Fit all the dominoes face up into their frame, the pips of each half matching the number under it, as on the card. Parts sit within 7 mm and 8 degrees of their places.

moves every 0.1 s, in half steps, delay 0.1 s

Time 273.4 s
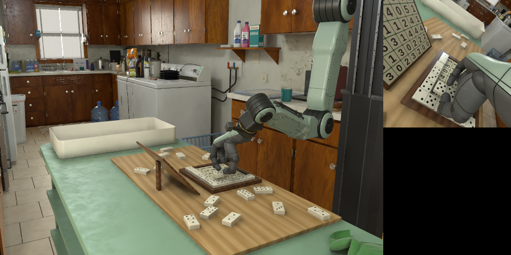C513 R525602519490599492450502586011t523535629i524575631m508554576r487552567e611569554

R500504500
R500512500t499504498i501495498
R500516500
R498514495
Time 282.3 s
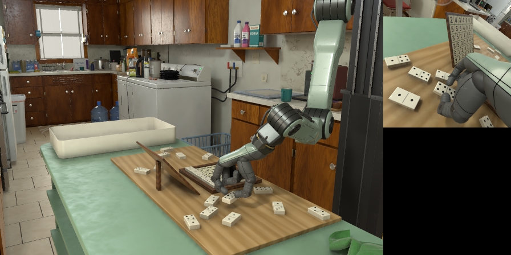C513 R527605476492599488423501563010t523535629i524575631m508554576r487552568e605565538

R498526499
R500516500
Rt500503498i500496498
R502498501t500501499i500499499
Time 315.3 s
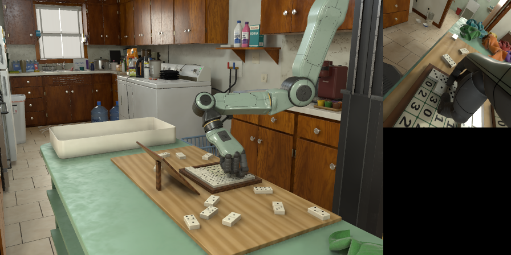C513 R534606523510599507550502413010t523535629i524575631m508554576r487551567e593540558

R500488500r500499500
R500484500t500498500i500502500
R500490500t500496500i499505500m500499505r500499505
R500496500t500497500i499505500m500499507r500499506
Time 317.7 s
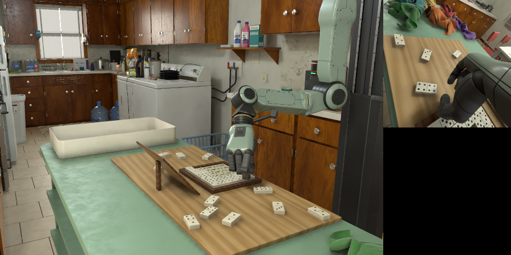C513 R544600504513599497461502408016t522531629i523581631m507552589r487548580e624544564

R513498473500534500500
R513498473498534499500
R514500475498536499500
R514500475500536500500
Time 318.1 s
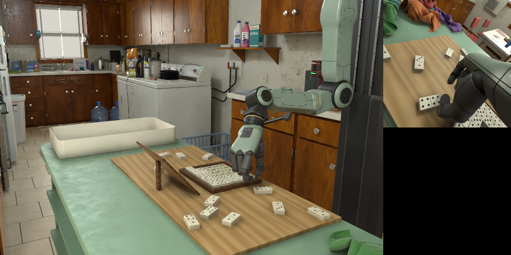C513 R547600498512599493438502422016t522531629i523581631m507552589r487548580e630544568

R513498473499536502500
R515500473500536500500
R515502473498536499500
R515502473498536499500
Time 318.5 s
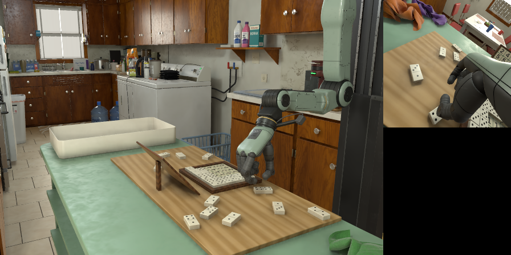C513 R550600492510599491419503442016t522531629i523581631m507552589r487548580e633543573

R515502473500536500500
R515502473500538500500
R516502474498538499500
R517502472497536501500
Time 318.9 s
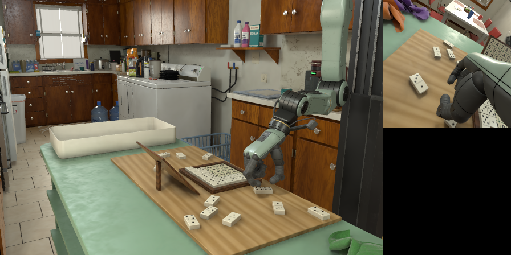C513 R553600486507599488405502467016t522531629i523581631m507552589r487548580e631543575

R517504472500534500500
R516506476500532500500
R515506478498530499500
R514506482500526500500
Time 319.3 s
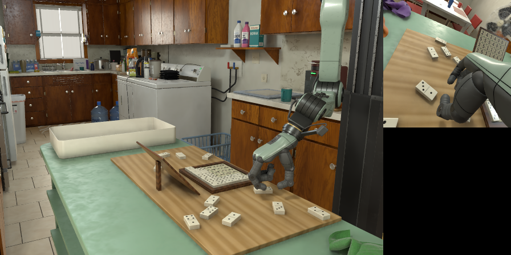C513 R557601480502599486400501493016t522531629i523581631m507552589r487548580e626544572

R511504483500522500500
R510506487500516500500
R507506492500512500500
R503502497
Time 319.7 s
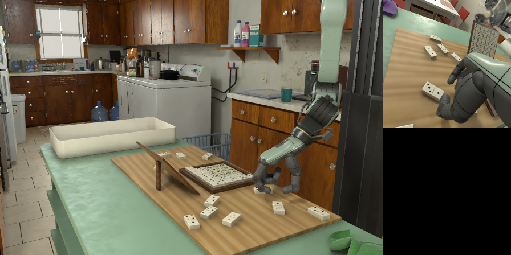C513 R559603477499599485400501509016t522531629i523581631m507552589r487548580e623544567

hold
hold
R500516483
R498532467
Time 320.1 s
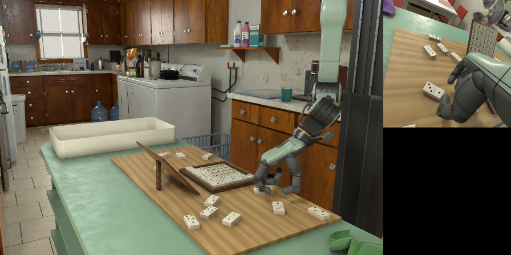C513 R559603476499599485401501510016t522531629i523581631m507552589r487548580e622544566

R496532471
R499524485
R500512496
hold
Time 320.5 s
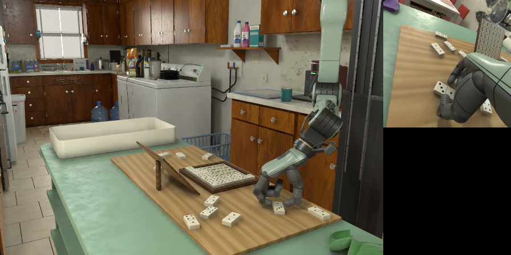C513 R559609471499599485400501510016t522531629i523581631m507552589r487548580e620544561

R501500503
Rt500502500i500498500
Rt500505500i501494500
hold
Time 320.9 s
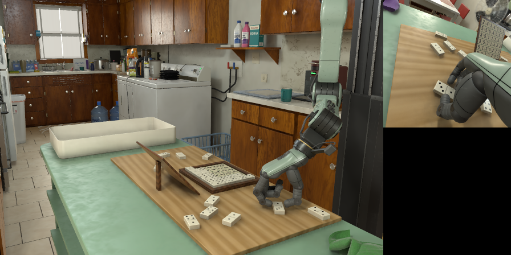C513 R559610471499599485400501510015t522532629i523580631m507552589r487548580e620544561

Ri501494499
Ri501494499
R500500500t500499499i500498499r500500499
Rt500502498i500496498m501500497r500500497
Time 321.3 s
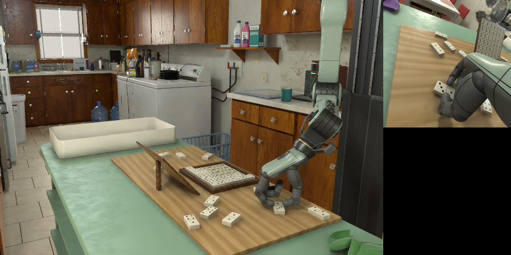C513 R559609471499599485400501510010t522535630i524575631m507552589r487548580e620544561

Rt500503497m501500496r500500496
R500496500t501505498i501495499
R500484500i501495498m500500496r500500497
R499470504500498500500i501494498m500500496r500500497
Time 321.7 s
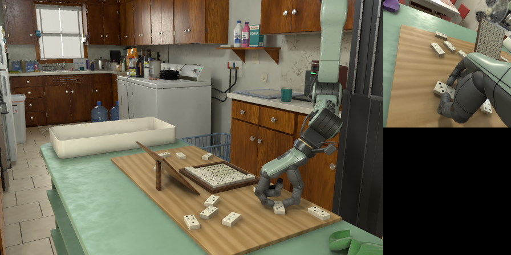C513 R559609471499599485400501510009t523535629i524575631m508552585r487548576e620544561

R494462510500488500500t500504498m500500496r500500497
R487462516500480500500m500500496r500501497
R482470525500472500500m500500496r500501497
R479478531500468500500
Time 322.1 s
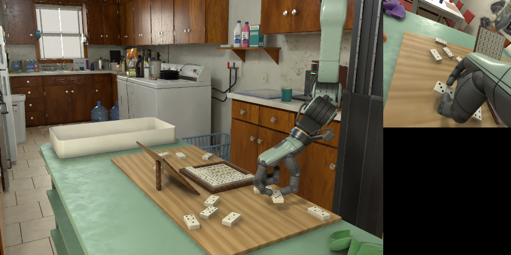C513 R557601474501599485400501499010t523535629i524575631m508553580r487549572e622544565

R479484533498466499500m500501497r500501497
R479490531498464499500
R481496533499464502500
R479496533499464502500m500501499r500501498
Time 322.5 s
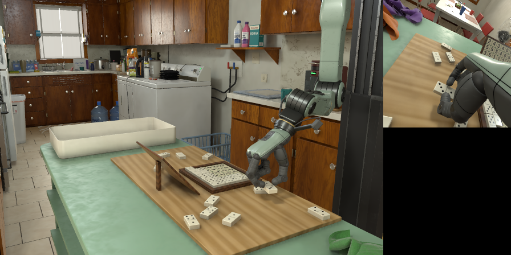C513 R553598481506599486404502472010t523535629i524575631m508554576r487550569e627544571

R479496533500464500500
R479496533500464500500
R481498531501464503500
R481500531501464503500
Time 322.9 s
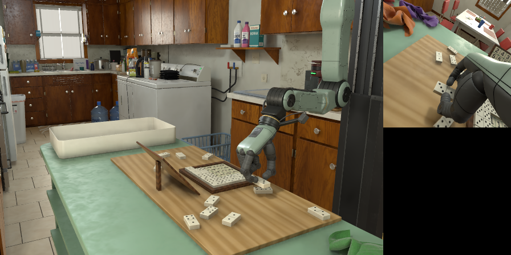C513 R548597488509599487416501446010t523535629i524575631m508554576r487551567e631544572

R479500533500464500500
R479498533501462498500
R479498531500462500500
R479500531500464500500
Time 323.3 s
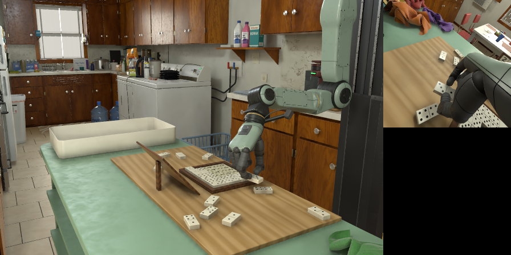C513 R544597495512599490434501425010t523535629i524575631m508554576r487551567e629544568

R479500531502464501500
R481500531502464501500
R481500531500464500500
R479502533501462498500
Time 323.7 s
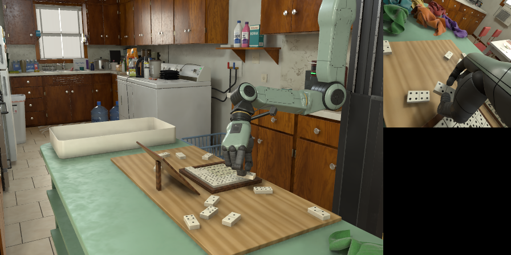C513 R540597503514599494458500409010t523535629i524575631m508554576r487551567e622544564

R479502533503462499500
R479502531502464501500
R481502531500464500500
R481502531501464498500
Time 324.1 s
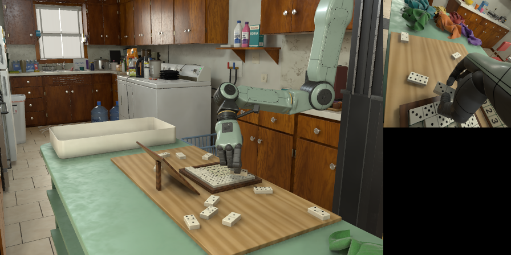C513 R535598510515599498485500401010t523535629i524575631m508554576r487551567e611544561

R481502531503464499500
R482504530503464499500
R481504531500464500500
R481504531500464500500
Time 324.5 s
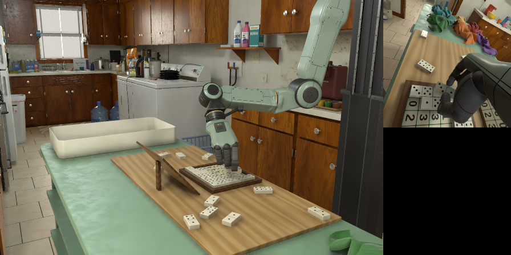C513 R531598517515599503514501401010t523535629i524575631m508554576r487551567e600542560

R482506530503466499500
R484508526503470499500
R488508521500474500500
R491508518500478500500
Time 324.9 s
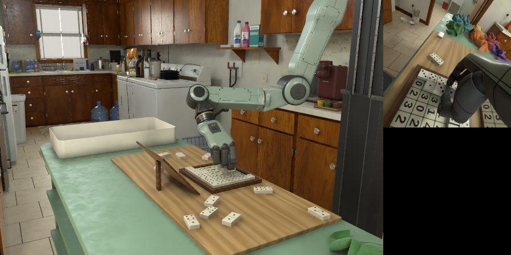C513 R527600524514599506538501407010t523535629i524575631m508554576r487551567e589539559

R492510514502484501500
R494510510500490500500
R496506505500494500500
R499502502
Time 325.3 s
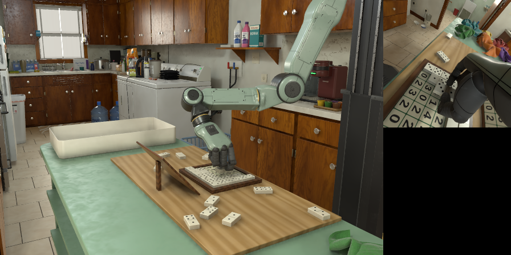C513 R526602527513599507548500412010t523535629i524575631m508554576r487551567e584537558

hold
hold
R500500500501500496500
R498502499504500491500
R496502499504500491500
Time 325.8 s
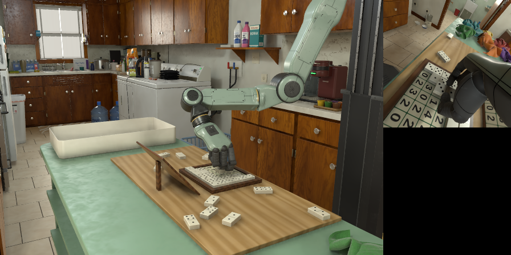C513 R526602527514599508549500413010t523535629i524575631m508554576r487551567e583537558

R498502499505502491500
hold
R500500500501500498500
R500506500
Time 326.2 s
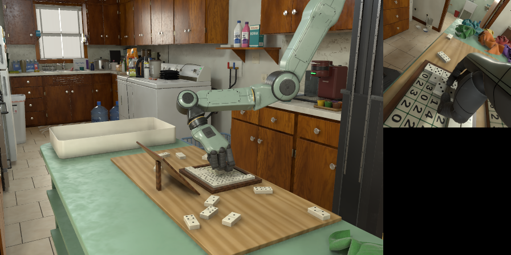C513 R526603527520597512548500412010t523535629i524575631m508554576r487551567e579535557

R500514500
R500514496
R497510492
R498508495
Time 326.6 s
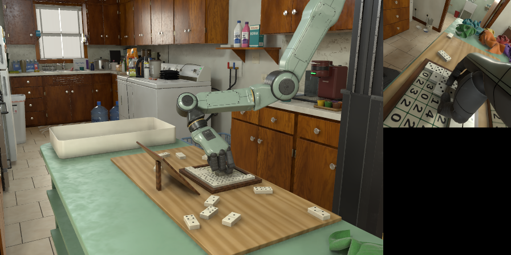C513 R526605526521597511548500412010t523535629i524575631m508554576r487551567e578534557

R499508497
hold
Rt499503499i501495498
R500498500t500501499i500498499
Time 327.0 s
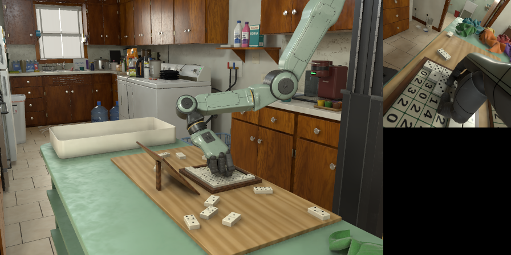C513 R525607526521597511548500412010t523535629i524575631m508554576r487551567e577534557

R500496500t500499500i500501500
R500488500
R500482500t500498500i500502500
Rt500497500i499505500m500499505r500499504
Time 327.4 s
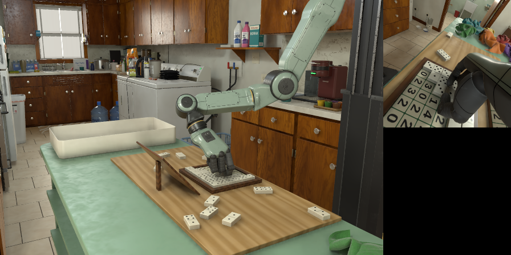C513 R525605526520597511548500412011t522534629i524575631m508554576r487551567e578534557

Rt500496500i499505499m500499507r500498506
Rt500498500m500500507r500499508
Rm500500507r500499507
R500498500t500501500m500499506r500499506
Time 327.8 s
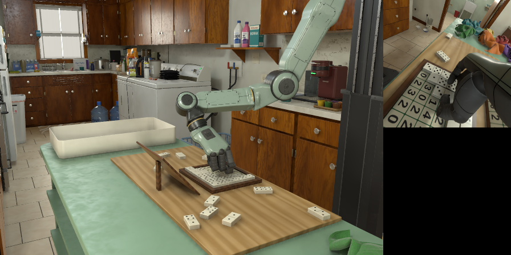C513 R525604526520597511548500412017t522530629i523581631m508553582r487549573e578534557

R499490491499496502500m500499505r500499504
R495484479497492503500
R490486464495488507500m499500502r500500501
R489488451495482509500
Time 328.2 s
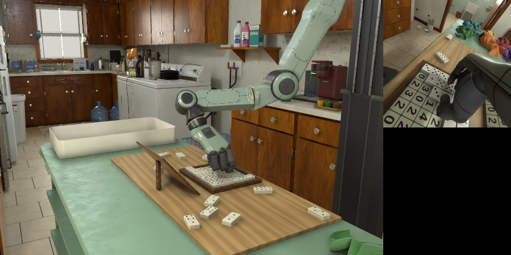C513 R525602523519598511551500414016t522531629i523581630m508553588r487548579e577534556

R485490438493478512500m500500501
R483492429490474513500
R483494423489472513500
R482496420487472512500
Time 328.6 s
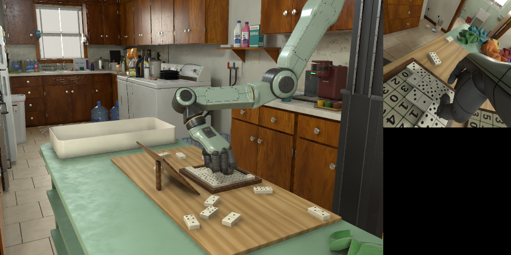C513 R521600510509599508564501424016t522531629i523581630m508552590r487548579e574532550

R480498419487470512500
R481500422487470512500
R481502426485474511500
R485504434486478509500
